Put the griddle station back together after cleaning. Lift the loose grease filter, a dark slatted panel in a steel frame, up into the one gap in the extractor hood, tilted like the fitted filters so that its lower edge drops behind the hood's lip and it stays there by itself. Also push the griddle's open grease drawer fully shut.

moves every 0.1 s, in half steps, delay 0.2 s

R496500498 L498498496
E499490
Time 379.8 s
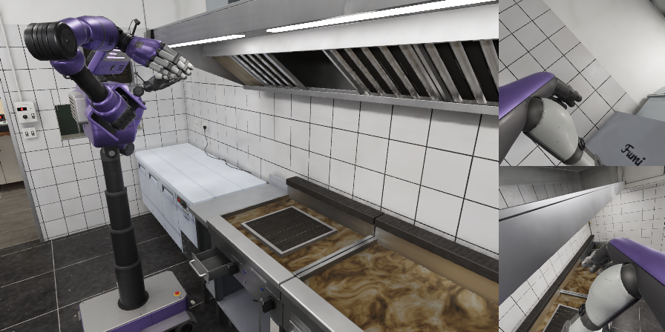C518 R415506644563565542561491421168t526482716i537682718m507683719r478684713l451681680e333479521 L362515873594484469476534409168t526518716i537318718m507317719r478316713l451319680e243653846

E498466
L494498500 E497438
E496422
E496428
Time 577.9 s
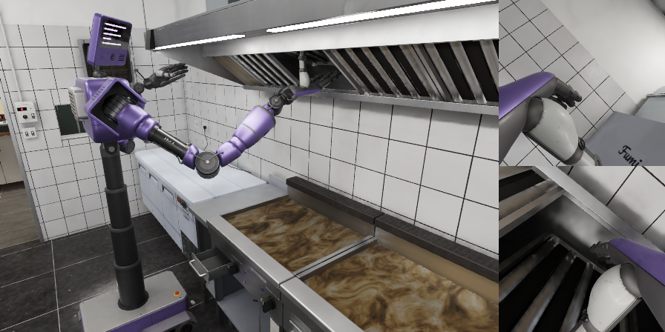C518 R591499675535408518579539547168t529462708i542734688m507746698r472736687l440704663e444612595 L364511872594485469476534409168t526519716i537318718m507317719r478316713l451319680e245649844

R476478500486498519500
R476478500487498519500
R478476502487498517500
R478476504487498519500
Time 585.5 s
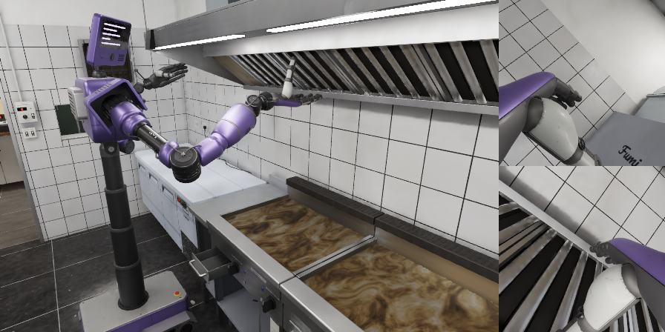C518 R572518667555424534562565544168t545459707i542734688m507747697r472735688l440705662e429596548 L364511871594485469476534409168t526519716i537318718m507317719r478316713l451319680e245649844

hold
hold
R497500492
R499502490
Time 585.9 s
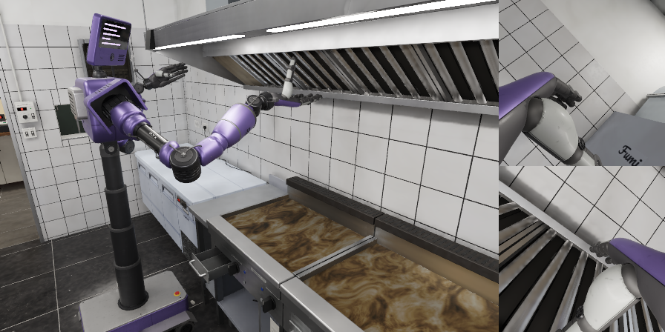C518 R572518667555424534562565544168t545459707i542734688m507747697r472735688l440705662e429596548 L364511872594485469476534409168t526519716i537318718m507317719r478316713l451319680e245649844

hold
hold
hold
hold
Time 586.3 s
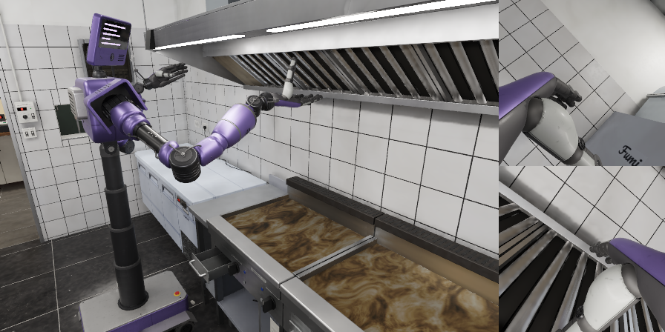C518 R572519666555424534562565544168t545459707i542734688m507747697r472735688l440705662e429596547 L364511872594485469476534409168t526519716i537318718m507317719r478316713l451319680e245649844

R489510493500500502500t532525505i504514485m500521482r498517484l491509489
R483522489498500502500t582584494l491508489
R472544480496498504500t593643462i504513486m500516485r498514486
R464558471494496504500t541672429l497505494
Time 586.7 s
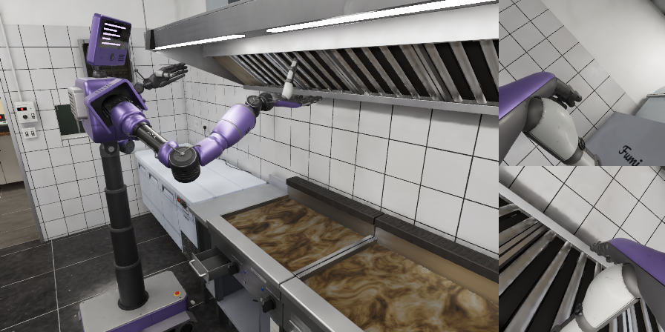C518 R571520666556425535561566544168t565472710i544740683m507760688r471745679l435708658e428596547 L364511872594485469476534409168t526519716i537318718m507317719r478316713l451319680e245649844

R457566469494496504500t473641431i501507492
R457564469494496504500t453579459i501505493l498504494
R462562471496498504500t466529487i500505494l498503495
R462560471498498502500t486508498i501505493l499502496
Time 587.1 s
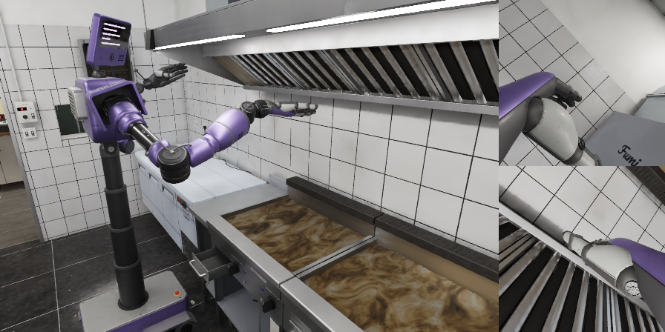C518 R564533663559430540555571543065t621666636i546747675m507768679r469753671l431714652e421592536 L364511871594484469476534409168t526519716i537318718m507317719r478316713l451319680e245649844

R462562471498500502500l500501499e479524494
R461560469498500502500i501505494e480526496
R457556469500500504500i500504494
R456556471500500504500t500500499i500504494
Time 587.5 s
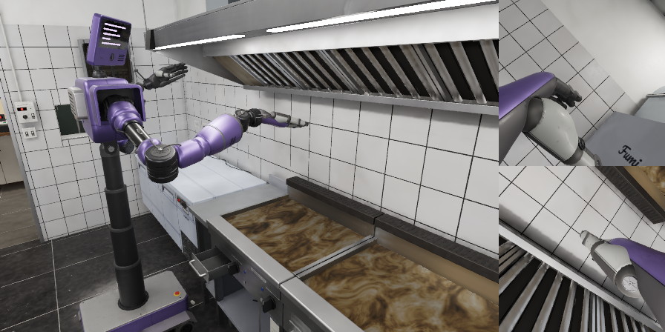C518 R556546660561435545550576542050t598682630i547748674m507768679r469753671l430716648e411588526 L364511872594484469476534409168t526519716i537318718m507317719r478316713l451319680e245649844

R456556471500500502500
R457560469500502504500t499500500i500499501
R453562470500500504500
R449564470502500504500
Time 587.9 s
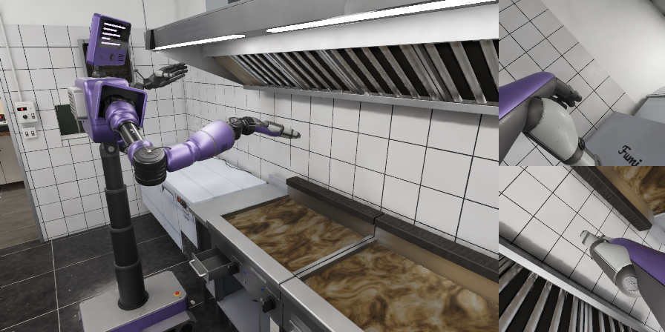C518 R546561656563440548544580541052t598682630i547752668m507768679r469753671l430715649e400589519 L364511872594484469476534409168t526519716i537318718m507317719r478316713l451319680e245649843

R447568468502500504500
R443574470500498506500
R441578469498498506500
R437582469498498506500e460538497
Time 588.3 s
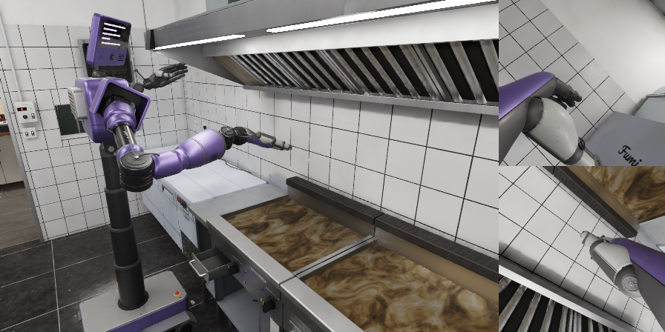C518 R537574652566443550540582541052t597682630i547751669m507768679r469753671l430715649e391592515 L364511872594484469476534409168t526519716i537318718m507317719r478316713l451319680e245649844

R437584467498498506500
R437584469498498506500
R437584471499498508500
R437586471499498508500
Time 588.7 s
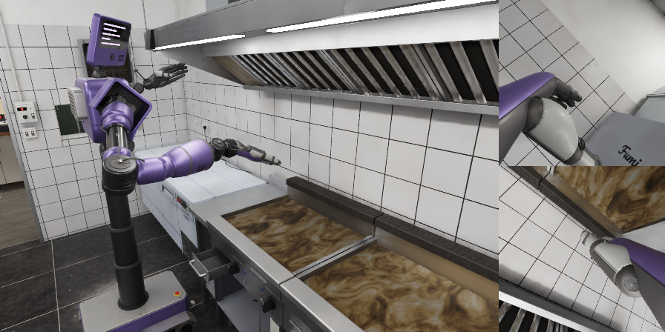C518 R525592647568450554533586539052t597682630i547751669m507768679r469753671l430715649e377593510 L364511872594484469476534409168t526519716i537318718m507317719r478316713l451319680e245649844

R436584473499496508500
R435586471499496508500
R435586471499496508500
R436586473497496508500
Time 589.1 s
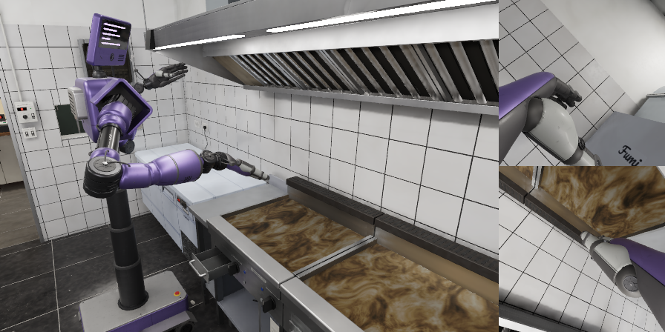C518 R512611642570456556525589538052t597682630i547751669m507768679r469753671l430715649e363593506 L364511872594484469476534409168t526519716i537318718m507317719r478316713l451319680e245649844

R438586475497496508500
R438586473497496510500
R438586473497496510500
R436586473495496510500t501500500
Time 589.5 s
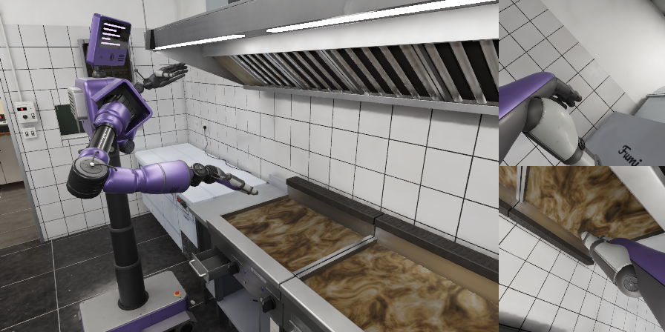C518 R499629636571462559518591537052t597682630i547751669m507768679r469753671l430715649e351593504 L364511872594485469476534409168t526519716i537318718m507317719r478316713l451319680e245649844

R436584477495496508500
R434584479497496510500
R434584481497496510500
R432582483497496510500
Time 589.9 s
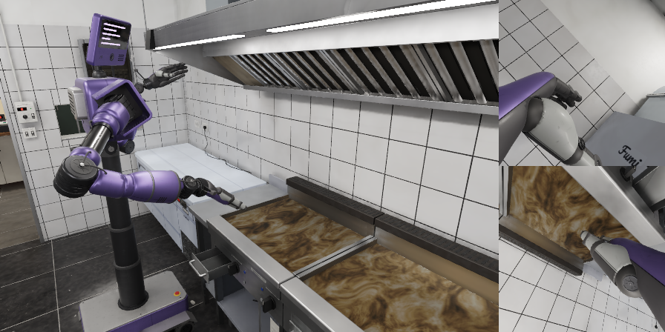C518 R486648632572469562511593534052t598682630i547751669m507768679r469753671l430715649e342591502 L364511872594485469476534409168t526519716i537318718m507317719r478316713l451319680e245649844

R431582486495496510500
R431580488495498512500
R433580487495498512500
R433580487497496510500e520504500
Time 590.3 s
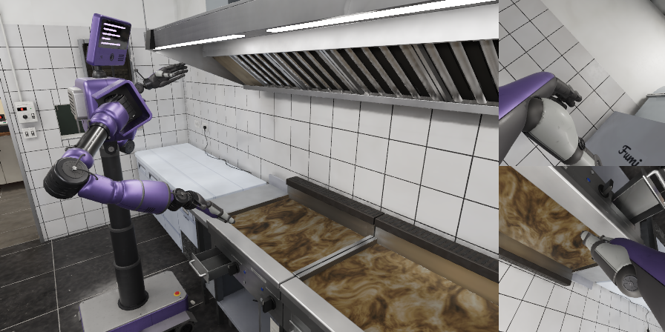C518 R470669628573477564502595532052t598682630i547751669m507768679r469753671l430715649e331593503 L364511872594485469476534409168t526519716i537318718m507317719r478316713l451319680e245649844

R433580485497496510500e524504500
R433580485495496512500e524504500
R431582486495496514500
R431580488495496512500
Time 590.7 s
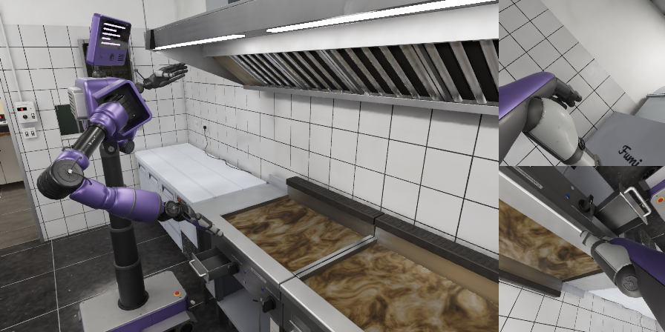C518 R458684626574482565497595531052t598682630i547751669m507768679r469753671l430715649e327594504 L364511872594485469476534409168t526519716i537318718m507317719r478316713l451319680e245649844

R433580487495496512500
R437580487495496512500
R437580489493496511500
R437582491493498511500
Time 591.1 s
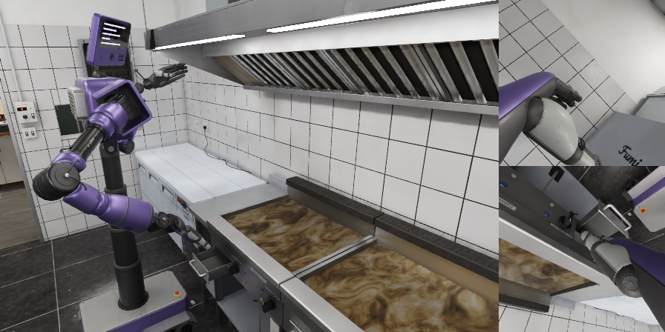C518 R442705624574489567488595529052t598682630i547751669m507768679r469753671l430715649e321598506 L364511872594485469476534409168t526519716i537318718m507317719r478316713l451319680e245649844

R435582493493498511500
R439580493493498511500
R449580494493498511500
R459580495493500511500
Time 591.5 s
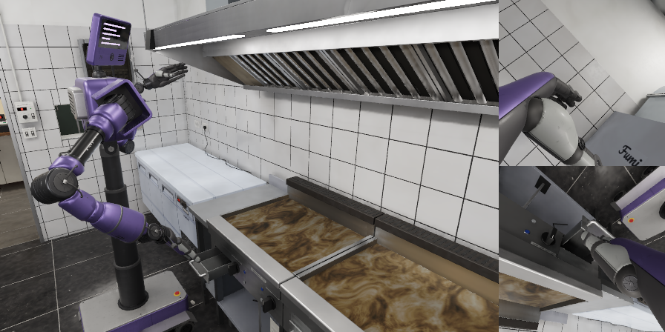C518 R430721622574495568483595526052t598682630i547751669m507768679r469753671l430715649e317602509 L364511872594485469476534409168t526519716i537318718m507317719r478316713l451319680e245649844

R476580500493500509500e551538510
R490576501493498509500e565538509
R500568502495498508500e567536509
R504556502495498508500e565528507
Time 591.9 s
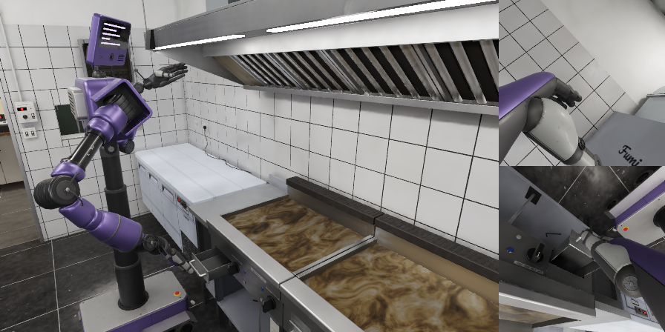C518 R423741622574500567480595523052t598682630i547751669m507768679r469753671l430715649e315613515 L363511872594485469476534409168t526519716i537318718m507317719r478316713l451319680e245649844

R504540502495498508500
R502522500
R498508500
hold
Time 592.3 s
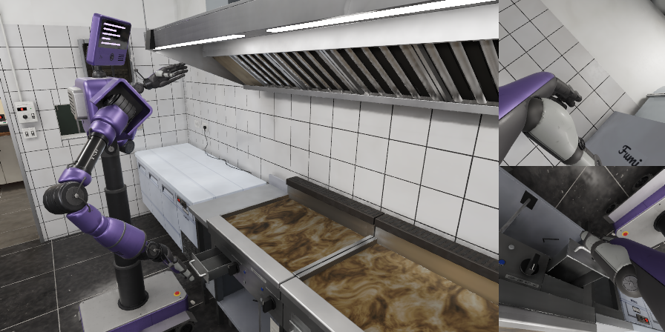C518 R424750622574502567477595521052t598682630i547751669m507768679r469753671l430715649e320619518 L364511872594485469476534409168t526519716i537318718m507317719r478316713l451319680e245649844

hold
hold
hold
R500500502
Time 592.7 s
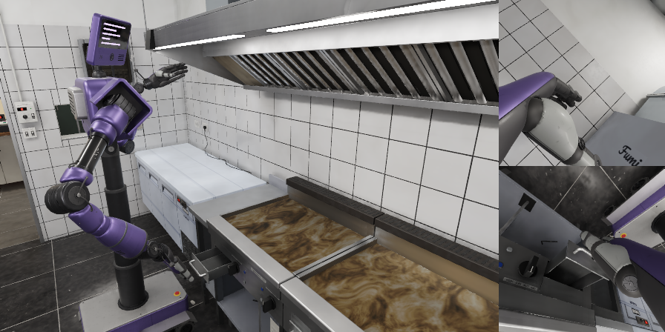C518 R424751622573505568476595520052t598682630i547751669m507768679r469753671l430715649e321618517 L364511872594485469476534409168t526519716i537318718m507317719r478316713l451319680e245649844

R500500504
hold
hold
R506498505
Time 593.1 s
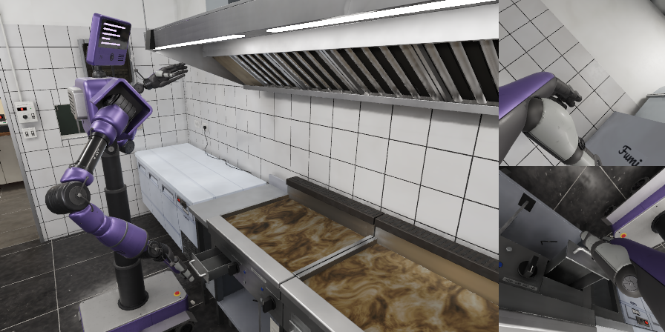C518 R424751623573505568476595520052t598682630i547751669m507768679r469753671l430715649e322618517 L364511872594485469476534409168t526519716i537318718m507317719r478316713l451319680e245649844

R515500513
R532500524
R543500533502500500500
R556500542502500498500
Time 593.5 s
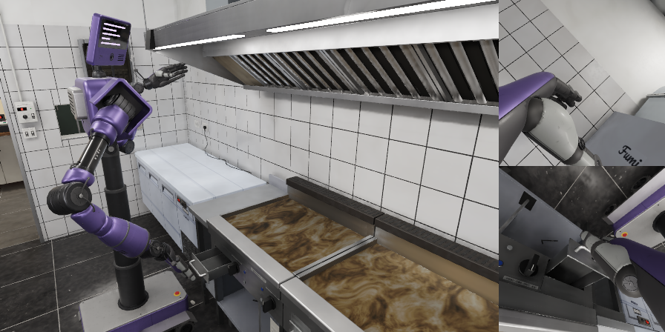C518 R427751626574504568476595520052t598682630i547751669m507768679r469753671l430715649e324620518 L364511872594485469476534409168t526519716i537318718m507317719r478316713l451319680e245649844

R560500545
R572494550502502496500
R575494554
R573496554r501495507
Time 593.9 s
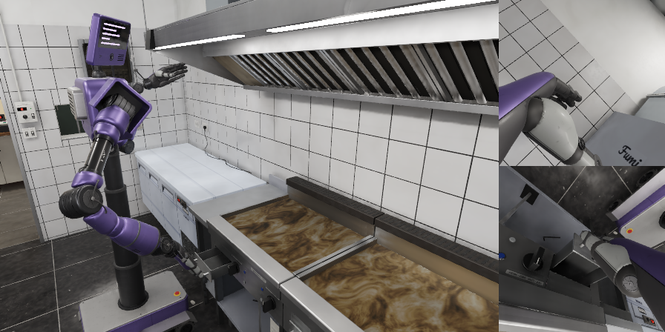C518 R437752633573505568475595520052t598682630i547752668m507768678r468757665l430715649e332623520 L363511871594485470476534409168t526519716i537318718m507317719r478316713l451319680e245649844

R570496551505504494500r501494508
R562496545505506494500i499498502r501492509
R553494540505506494500m501500500r501493508
R543494533507506493500r500492509
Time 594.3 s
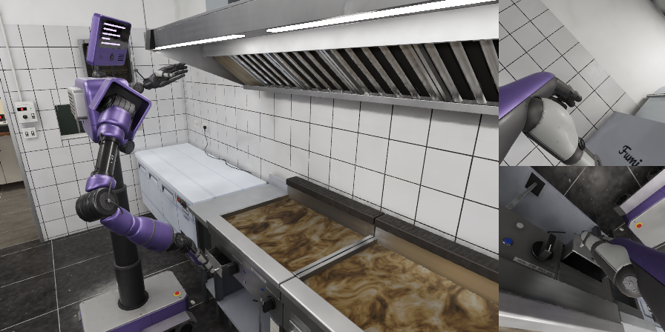C518 R451752643573504568476595520052t598682630i547752669m507768678r469758666l430715649e344629524 L364511872594485469476534409168t526519716i537318718m507317719r478316713l451319680e245649844

R534494525507506493500r500491511
R526494520507506491500r499490511
R521494516m499500500r499490512
R519494513507508493500i500501500r499490511
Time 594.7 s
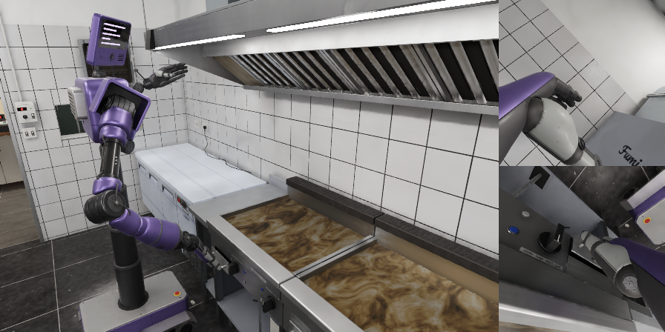C518 R459752649573501568479595521051t598682630i546750670m508768678r470756668l430715649e350634529 L364511872594485469476534409168t526519716i537318718m507317719r478316713l451319680e245649844

R515494511r499490511
hold
hold
Rr499490510
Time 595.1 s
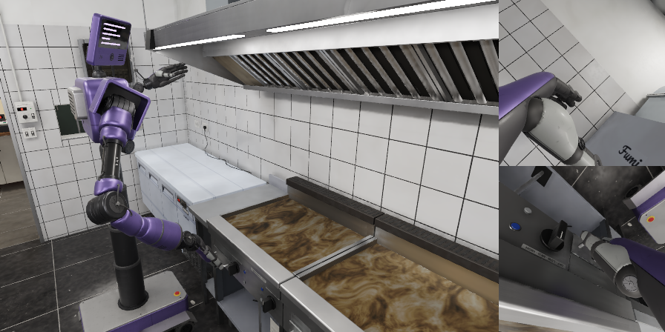C518 R461753650574501568479596521052t598682630i546751670m507768678r470754670l430715649e350635530 L364511872594485469476534409168t526519716i537318718m507317719r478316713l451319680e245649844

R508492505
hold
R511492507509508493500r499490511
R513494507
R515496509511508491500
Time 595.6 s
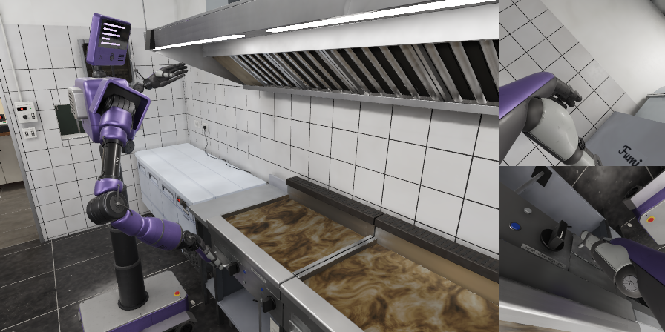C518 R461753650574501568479596521052t598682630i546751670m507768678r469754669l430715649e350635531 L364511872594485469476534409168t526519716i537318718m507317719r478316713l451319680e245649844

R515496511
hold
Rr500488513
Ri501500499
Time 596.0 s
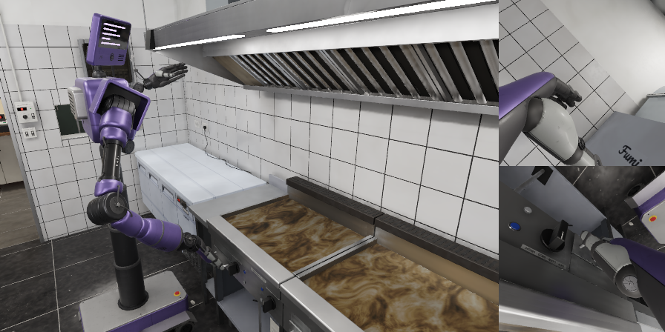C518 R461754651574500568480596522052t598682630i546751670m507768678r469755669l430715649e350637532 L364511872594485469476534409168t526519716i537318718m507317719r478316713l451319680e245649844

hold
Rr500488513
R504488502r500487514
R496488494508508495500
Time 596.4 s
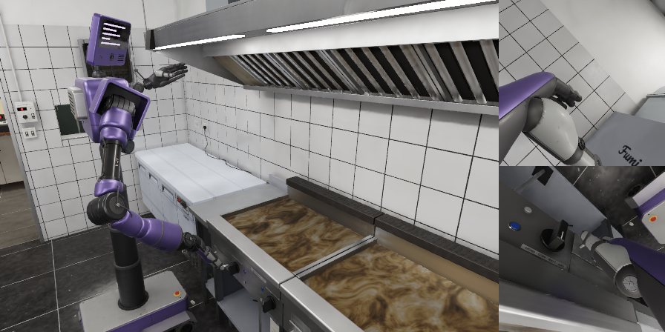C518 R461754651574500568481596521052t598682630i547751669m507768678r469755669l430715649e349637532 L364511872594485469476534409168t526519716i537318718m507317719r478316713l451319680e245649844

R479486484506506500500i500500501
R460482471502502504500
R445478462502500506500
R438478453500500506500r500501499
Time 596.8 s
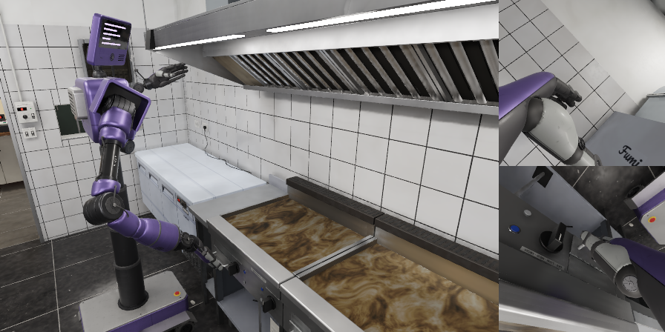C518 R458753648574500567480596521052t598682630i547752669m507768678r469748676l430715649e346637531 L364511872594484469476534409168t526519716i537318718m507317719r478316713l451319680e245649844

R432470449r500509490
R432460449504500498500r500510489
R436456455505500494500r500507492
R447458460e451478486
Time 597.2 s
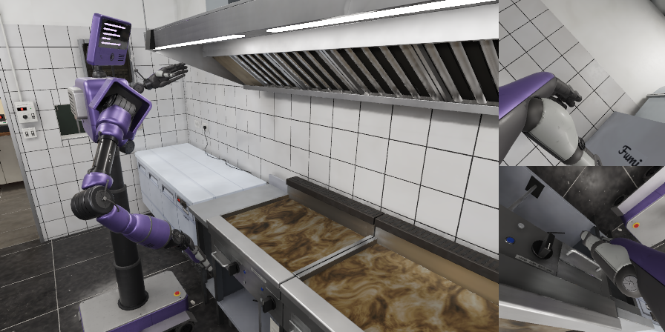C518 R445747639573506568475595519052t598682630i547751670m507768678r469748676l430715649e342625521 L364511872594484469476534409168t526519716i537318718m507317719r478316713l451319680e245649843

R463470469
R476482480505502494500
R487492491
hold
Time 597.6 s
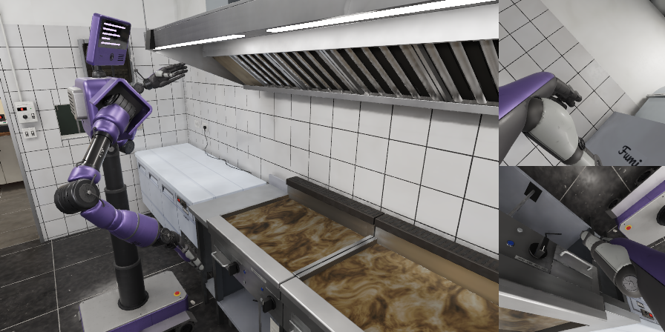C518 R436739632573505568476595519052t598682630i547751670m507768678r469753671l430715649e332615515 L363511872594484469476534409168t526519716i537318718m507317719r478316713l451319680e245649843

hold
hold
hold
hold
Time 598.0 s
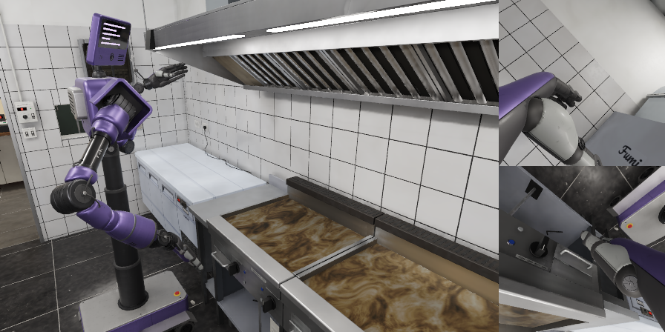C518 R435738631573502568478595522052t598682630i547751670m507768678r469753671l430715649e328616515 L363511872594485469476534409168t526519716i537318718m507317719r478316713l451319680e245649844

hold
R498498498
hold
hold
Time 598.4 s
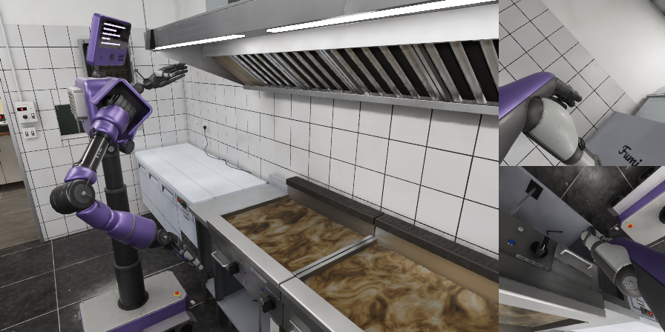C518 R435738631574501568478595522052t598682630i547751670m507768678r469753671l430715649e327616515 L364511872594485469476534409168t526519716i537318718m507317719r478316713l451319680e245649844

hold
hold
hold
hold
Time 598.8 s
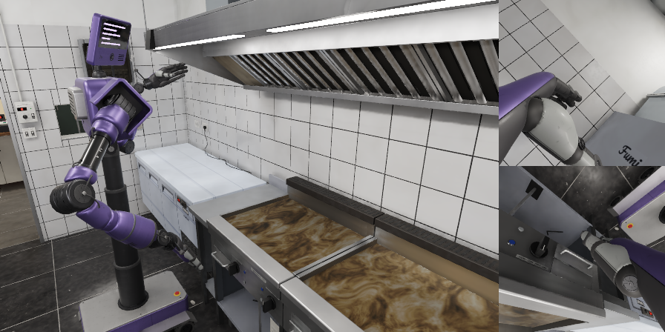C518 R435738631574502568478595522052t598682630i547751670m507768678r469753671l430715649e327616515 L364511872594485469476534409168t526519716i537318718m507317719r478316713l451319680e245649844

done
